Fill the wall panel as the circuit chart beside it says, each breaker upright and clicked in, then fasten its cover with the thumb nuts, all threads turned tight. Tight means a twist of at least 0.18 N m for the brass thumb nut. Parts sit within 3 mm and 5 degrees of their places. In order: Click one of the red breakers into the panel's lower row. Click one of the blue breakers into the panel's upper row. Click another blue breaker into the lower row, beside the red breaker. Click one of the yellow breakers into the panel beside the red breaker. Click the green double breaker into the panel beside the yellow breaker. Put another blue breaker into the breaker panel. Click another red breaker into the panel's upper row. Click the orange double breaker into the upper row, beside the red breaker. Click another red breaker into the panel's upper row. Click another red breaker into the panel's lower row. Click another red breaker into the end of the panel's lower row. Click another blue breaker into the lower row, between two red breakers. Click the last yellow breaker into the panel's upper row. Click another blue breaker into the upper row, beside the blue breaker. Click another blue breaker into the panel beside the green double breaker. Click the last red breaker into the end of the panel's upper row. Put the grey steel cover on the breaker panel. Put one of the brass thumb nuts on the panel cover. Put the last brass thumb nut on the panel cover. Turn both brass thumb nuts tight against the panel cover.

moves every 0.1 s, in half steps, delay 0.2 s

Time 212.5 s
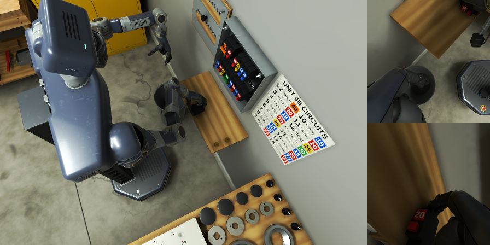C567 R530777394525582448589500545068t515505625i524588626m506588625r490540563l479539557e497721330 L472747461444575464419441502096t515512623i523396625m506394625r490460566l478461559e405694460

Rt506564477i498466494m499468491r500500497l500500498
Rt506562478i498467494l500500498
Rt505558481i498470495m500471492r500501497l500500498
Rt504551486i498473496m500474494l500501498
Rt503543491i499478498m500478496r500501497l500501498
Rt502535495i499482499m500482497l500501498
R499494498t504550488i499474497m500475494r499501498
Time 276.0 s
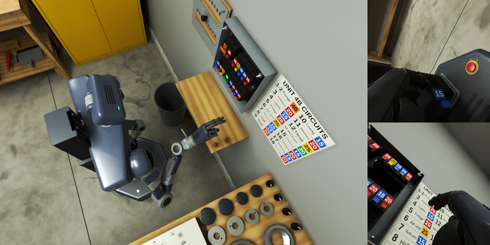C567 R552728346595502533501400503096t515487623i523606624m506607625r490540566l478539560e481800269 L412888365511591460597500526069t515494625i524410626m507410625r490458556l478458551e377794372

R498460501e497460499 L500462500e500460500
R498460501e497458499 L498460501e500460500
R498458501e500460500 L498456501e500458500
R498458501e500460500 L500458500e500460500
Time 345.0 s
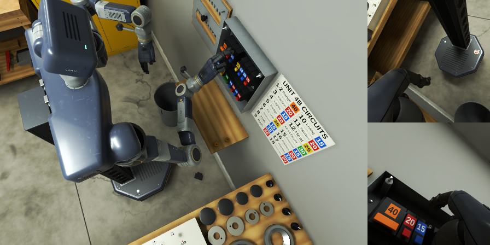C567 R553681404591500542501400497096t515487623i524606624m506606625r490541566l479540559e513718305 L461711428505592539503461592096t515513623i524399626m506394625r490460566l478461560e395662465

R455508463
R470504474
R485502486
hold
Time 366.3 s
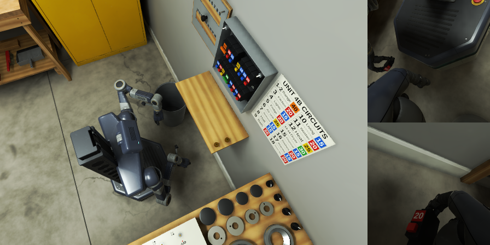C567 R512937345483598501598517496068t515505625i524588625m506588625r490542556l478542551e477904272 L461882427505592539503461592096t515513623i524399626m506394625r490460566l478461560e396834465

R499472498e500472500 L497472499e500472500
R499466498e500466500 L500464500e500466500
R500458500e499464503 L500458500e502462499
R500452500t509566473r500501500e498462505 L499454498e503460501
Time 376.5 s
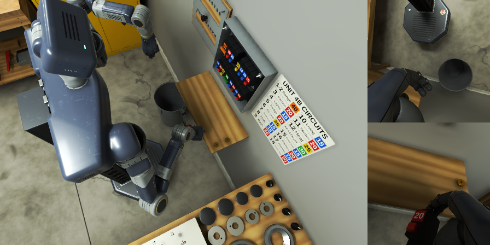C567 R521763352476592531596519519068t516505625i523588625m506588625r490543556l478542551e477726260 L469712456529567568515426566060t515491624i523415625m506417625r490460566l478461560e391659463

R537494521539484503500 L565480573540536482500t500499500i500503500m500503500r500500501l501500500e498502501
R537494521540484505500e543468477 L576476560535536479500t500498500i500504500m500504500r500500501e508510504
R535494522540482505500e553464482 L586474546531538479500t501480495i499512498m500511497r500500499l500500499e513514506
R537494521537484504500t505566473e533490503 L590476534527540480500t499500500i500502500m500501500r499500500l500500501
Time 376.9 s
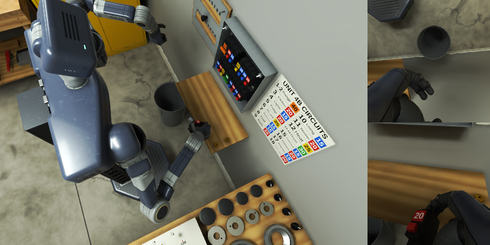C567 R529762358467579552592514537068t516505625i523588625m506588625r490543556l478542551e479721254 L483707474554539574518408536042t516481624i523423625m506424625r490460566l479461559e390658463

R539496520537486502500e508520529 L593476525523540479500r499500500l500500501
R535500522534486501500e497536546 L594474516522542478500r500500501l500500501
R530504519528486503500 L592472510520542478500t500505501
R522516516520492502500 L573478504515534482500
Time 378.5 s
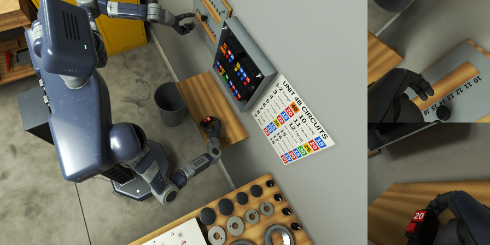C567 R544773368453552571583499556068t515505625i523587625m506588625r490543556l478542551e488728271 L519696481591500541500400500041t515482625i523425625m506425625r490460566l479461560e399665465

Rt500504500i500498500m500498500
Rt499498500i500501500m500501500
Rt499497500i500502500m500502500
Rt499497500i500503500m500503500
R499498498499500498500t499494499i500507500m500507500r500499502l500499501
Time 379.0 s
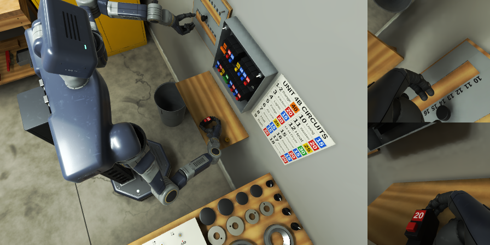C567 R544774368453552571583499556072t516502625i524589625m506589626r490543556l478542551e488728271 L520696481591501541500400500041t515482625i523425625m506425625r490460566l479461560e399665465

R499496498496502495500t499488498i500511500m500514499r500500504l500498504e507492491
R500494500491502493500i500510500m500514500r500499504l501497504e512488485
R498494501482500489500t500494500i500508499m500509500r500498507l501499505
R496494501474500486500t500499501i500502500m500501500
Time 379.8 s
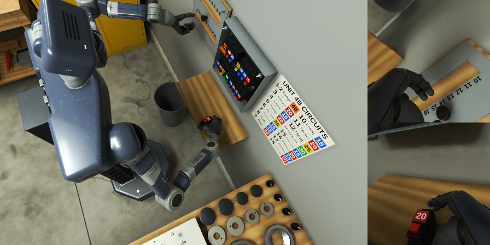C567 R544773369460570560583500555096t515490624i524604625m506603625r490540565l479539557e495721264 L519696481591500541500400500041t515482625i523425625m506425625r490460566l479461560e399665465

R494494506473502482500
R495494504470502481500
R497494503470502481500e503514527
R497494503470500481500
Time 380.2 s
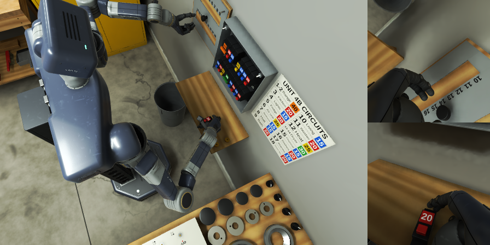C567 R543773369472586543583500555096t515491624i524601626m506602625r490540566l478539559e502715263 L520696481591501541500400500041t515482625i523425625m506425625r490460566l479461560e399665465

R497496503470500481500
R495496504470502481500
R495496504472502480500
R495496504473500482500
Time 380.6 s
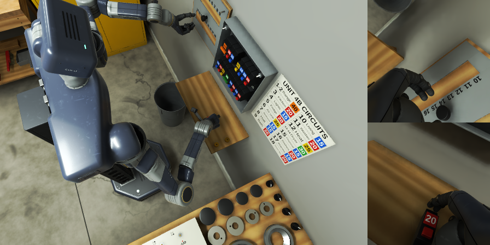C567 R543772370485596522584500555096t515491624i524602625m506602625r490540566l478539559e503718269 L519696481591500541500400500041t515482625i523425625m506425625r490460566l479461560e399665465

R496498501478500486500
R498498501486500490500
hold
hold
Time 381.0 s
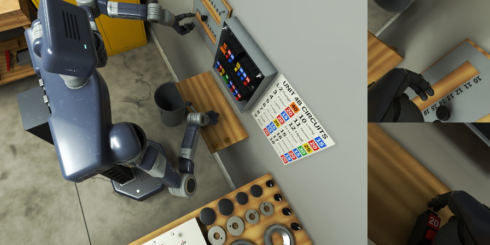C567 R543772370498600503584500554096t515491624i524602625m506602625r490540566l478539559e506719276 L519696481591501541500400500041t515482625i523425625m506425625r490460566l479461560e399665465

R499500498500500500500
hold
Rt500506500i500495500m500496500
R497500497500496500500t500513500i500488500m500488500
R494502496502494499500t500513500i500488500m500488500
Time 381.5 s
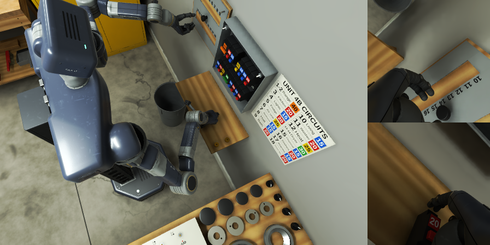C567 R543772370500600500584500554096t515491624i524602625m506602625r490540566l478539559e507719278 L519696481591501541500400500041t515482625i523425625m506425625r490460566l479461560e399665465

Rt500511500i500489500m500488500
Rt500501500i500495500m500495500
Rt501514500i499495500m500495499
Rt502541494i499483500m500484498r500500498l501500498
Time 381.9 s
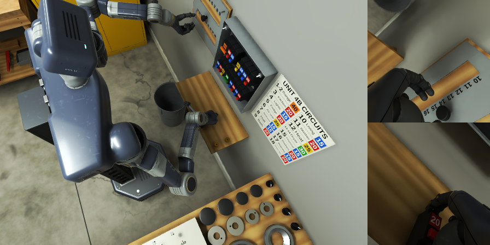C567 R543772370500600500583499556072t515503624i524590625m506591625r490540566l478539559e507719277 L519696481591501541500400500041t515482625i523425625m506425625r490460566l479461560e399665465

Rt505563480i498471496m499473493r500500497
Rt506566475i498465495m499468492l501501497
Rt506563476r500500497
Rt506557481i498468496m500470493r500500497l501500498
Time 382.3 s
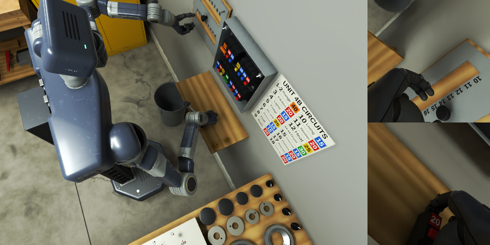C567 R542772370500600500583500556069t515506624i524590625m506590625r490540564l479539558e507719277 L519696481591501541500400500041t515482625i523425625m506425625r490460566l479461560e399665465

Rt505551485i498473497m500474494l500500498
R497498497t504543490i498477498m499479496r500500497l500500498
Rt503535494i498482499m499483498l500500498
R497500499500500500500t503526497i499487500m499487499r500501497l500501498
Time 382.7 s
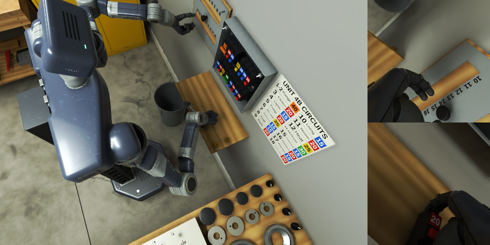C567 R543772370500600500583500556068t514506625i524589625m507590625r490540561l479540555e507719277 L519696481591501541500400500041t515482625i523425625m506425625r490460566l479461560e399665465

R499500498t502517499i499491500m500492499r500501497l500501498
Rt502511500i500494500m500494500l500501498
R499492496501500497500t501527497i499486500m500487498r500501499
R497478497504500492500t503550488i498474498m500476496r500502500l500500501e499496490
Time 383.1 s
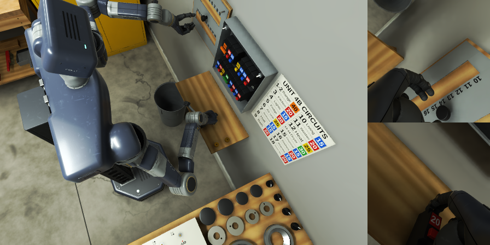C567 R542772370500600500583500556070t515505624i524590625m506590625r490541558l478541552e507719277 L519696481591501541500400500041t515482625i523425625m506425625r490460566l479461560e399665465

R497462497510500486500t506567473i497463494m499466490l500500501e491500480
R496448495517500477500r499501499l501500500e475508471
R494438494520500472500t507567472i498463493m499466490l500500499e464512468
R492434496521500469500e461512473
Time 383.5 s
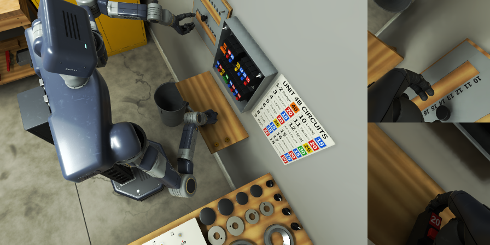C567 R542768370506600504583493556068t515506624i523589625m506589625r490542557l478541552e506719274 L520696481591501541500400500041t515482625i523425625m506425625r490460566l479461560e399665465

R492434503520500467500r500501499e464514481
R495432510519502468500e468518494
R497428516519504468500e472520505
R498426520518504466500e475520513
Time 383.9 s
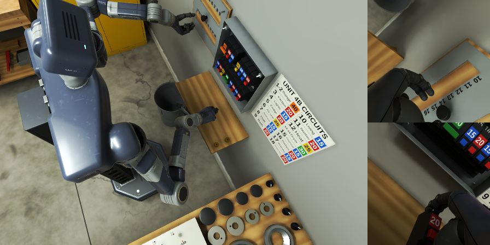C567 R542753370529594519578466553068t514505625i524588625m506588625r490543556l478541551e497722268 L519696481591500541500400500041t515482625i523425625m506425625r490460566l479461560e399665465

R499424522518504466500e477518519
R499424522520504466500e480518522
R498426520520504466500e483518523
R498426520519506468500e486516526
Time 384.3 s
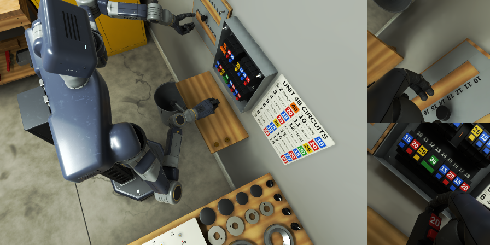C567 R543737375551581530568441544068t514505625i524588625m506588625r490543556l478541551e491726270 L520696481591501541500400500041t515482625i523425625m506425625r490460566l479461560e399665465

R499426522519506468500e488514532
R502426523518504466500
R501426521520504466500
R499426522520504466500t509568471l501501500
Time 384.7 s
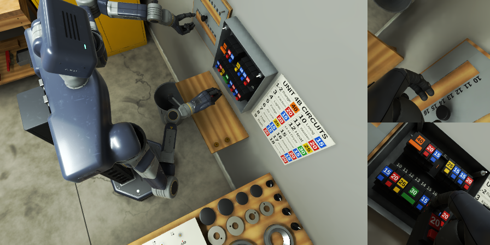C567 R543720381570561538552420531068t514505625i524587625m506588625r490543556l478541551e488729276 L519696481591501541500400500041t515482625i523425625m506425625r490460566l479461560e399665465

R501428521518504466500
R501426521518504466500
R501426521520504466500
R502426523520506466500
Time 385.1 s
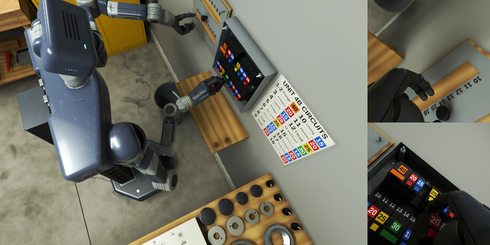C567 R544703387584535542530406518068t515505624i524588625m506588625r490543556l478542551e488731284 L519696481591501541500400500041t515482625i523425625m506425625r490460566l479461560e399665465

R508434523517504471500
R519448523513502476500
R525466517509502484500
R525484510
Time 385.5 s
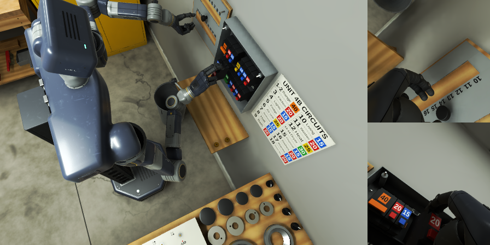C567 R546686392590508542507400504068t515505624i524587625m506587625r490543556l478542551e498728292 L519696481591501541500400500041t515482625i523425625m506425625r490460566l479461560e399665465

R517494505
R506498500
hold
hold
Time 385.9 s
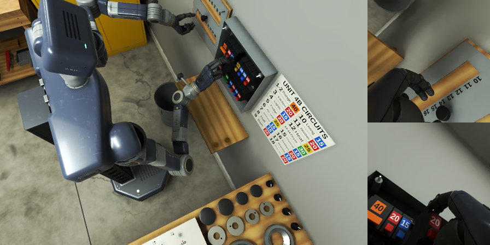C567 R551681396591500541500400500068t516505624i524587625m506587625r490543556l478542551e505724297 L520696482591501541500400500041t515482625i523425625m506425625r490460566l479461560e399665465

hold
hold
R508498499499500498500
R521498505497500497500
R536498513497500497500
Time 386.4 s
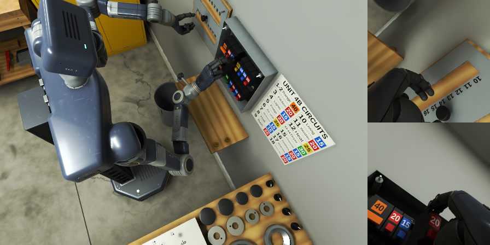C567 R551682396591500542500400500068t516504624i524587625m506587625r490543556l478542551e505724297 L519696482591501541500400500041t515482625i523425625m506425625r490460566l479461560e399665465

R548498517
R551498518
R546498518
R537498515
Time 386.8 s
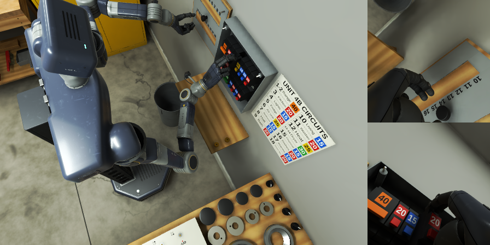C567 R560681400591499542498400502068t516505624i524587625m506587625r490543556l478542551e509721299 L519696481591501541500400500041t515482625i523425625m506425625r490460566l479461560e399665465

R529498509
R514498504t506568472m499468491
R504498499
Re508492504
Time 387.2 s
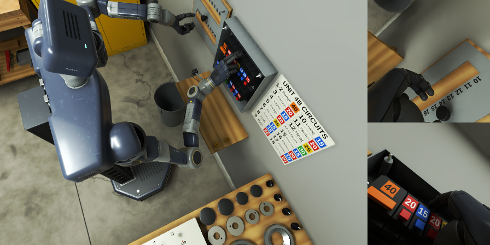C567 R568681404591499542498400502068t516505624i524587625m506587625r490543556l478542551e513717303 L519696481591501541500400500041t515482625i523425625m506425625r490460566l479461560e399665465

hold
hold
R517500500
R527500503
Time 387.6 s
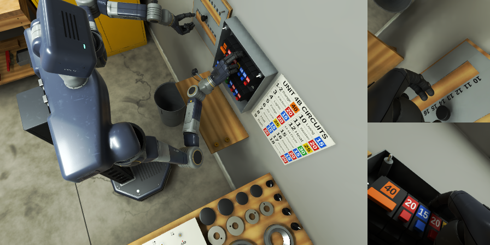C567 R568681404591499542498400502068t514504624i524587625m506587625r490543556l478542551e514716303 L519696481591500541500400500041t515482625i523425625m506425625r490460566l479461560e399665465

R528500503500502500500
R529500505
R529500505 L509504501500500500500
R527502503
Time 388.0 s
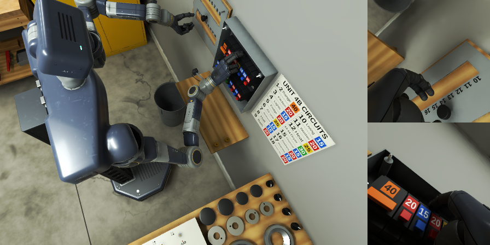C567 R568681404591499542499400502068t514504624i524586625m506587625r490543556l478542551e515715304 L518695481591500541500400500041t515482625i523425625m506425625r490460566l479461560e399665465

R509502497
R492500490
R488500489
hold
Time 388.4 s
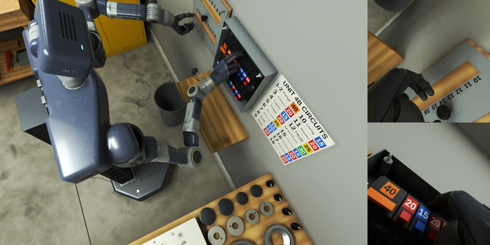C567 R568681404591500542499400502068t514503624i524586625m506586625r490543556l478542551e514716304 L519696481591500541500400500041t515482625i523425625m506425625r490460566l479461560e399666466

hold
hold
hold
hold
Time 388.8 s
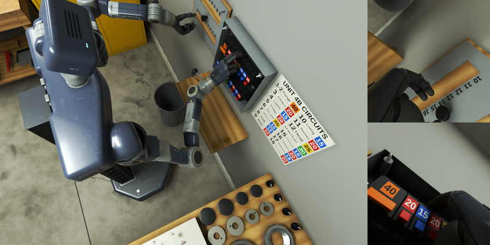C567 R568681404591500541499400502068t514504624i524587625m506587625r490543556l478542551e514717303 L520696482591500541500400500041t515482625i523425625m506425625r490460566l479461560e399666466

Rm499467490
hold
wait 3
R494500494t504555485i498473497m499475494
R497498497t501520499i499491500m500491499
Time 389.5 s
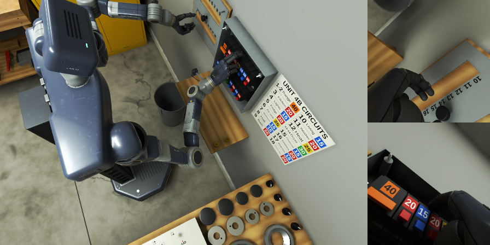C567 R568681403591500541499400502068t515504624i524587625m506587625r490543556l478542551e514716303 L520696482591500541500400500041t515482625i523425625m506425625r490460566l479461560e398666465

Rt500499500i500501500m500500501
R498498494t500497500i500502500m500502500
Rt500497500i500503500m500503500
R496500495t500497500i500504500m500504500
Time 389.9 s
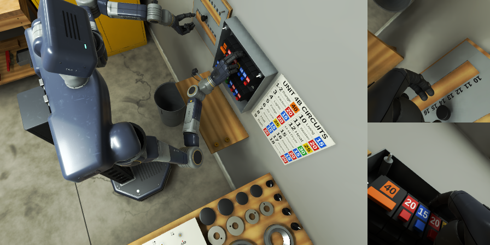C567 R568681403591499541498400502072t515502624i524588625m507589626r490543556l478542551e514716303 L519696481591500541500400500041t515482625i523425625m506425625r490460566l479461560e399666465

Rt500490499i500511500m500511500r500498503l501498502
Rt500486499i499513500m500515500r500499503l500499503
Ri499510499r500498506l501498505
Rt500494499i499506498r500499503l500499503
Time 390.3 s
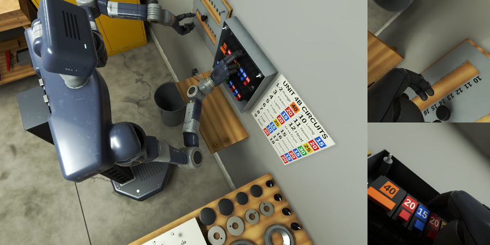C567 R568681403591499541498400502087t515495624i525597626m507597626r490542557l479541552e514716303 L520696481591500541500400500041t515482625i523425625m506425625r490460566l479461560e399666465

Rt500498500i500503499
Rr500498503l500500502
hold
Rr500499503
